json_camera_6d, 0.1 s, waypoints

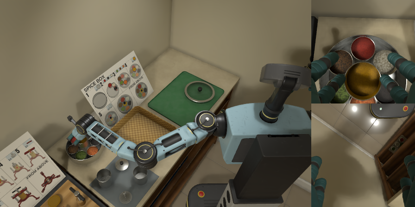R 736 -62 1269, 0 67 74, -100 1 0, 112, tips 19 -66 131, 19 66 131, -19 66 131, -19 -66 131. L -390 166 1262, -40 36 84, 58 -61 54, 67, tips 19 42 131, 19 -42 131, -19 -35 132, -19 34 132. Base. Camera 1986, 0 -67 -74
{"right": {"position": [0.736, -0.062, 1.269], "rotation": [0.010, 0.744, -0.669, -1.000, 0.010, -0.003], "gripper": 0.112, "thumb": [0.019, -0.066, 0.131], "index": [0.019, 0.066, 0.131], "middle": [-0.019, 0.066, 0.131], "ring": [-0.019, -0.066, 0.131]}, "left": {"position": [-0.390, 0.166, 1.262], "rotation": [-0.708, -0.705, -0.037, 0.580, -0.611, 0.538], "gripper": 0.067, "thumb": [0.019, 0.042, 0.131], "index": [0.019, -0.042, 0.131], "middle": [-0.019, -0.035, 0.132], "ring": [-0.019, 0.034, 0.132]}, "base": [0.000, 0.000, 0.000]}

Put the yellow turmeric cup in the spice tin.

{"right": {"position": [0.737, -0.062, 1.269], "rotation": [0.010, 0.744, -0.668, -1.000, 0.010, -0.004], "gripper": 0.112, "thumb": [0.019, -0.066, 0.131], "index": [0.019, 0.066, 0.131], "middle": [-0.019, 0.066, 0.131], "ring": [-0.019, -0.066, 0.131]}, "left": {"position": [-0.389, 0.165, 1.262], "rotation": [-0.709, -0.705, -0.037, 0.580, -0.612, 0.538], "gripper": 0.067, "thumb": [0.019, 0.042, 0.131], "index": [0.019, -0.042, 0.131], "middle": [-0.019, -0.024, 0.130], "ring": [-0.019, 0.023, 0.130]}, "base": [0.000, 0.000, 0.000]}
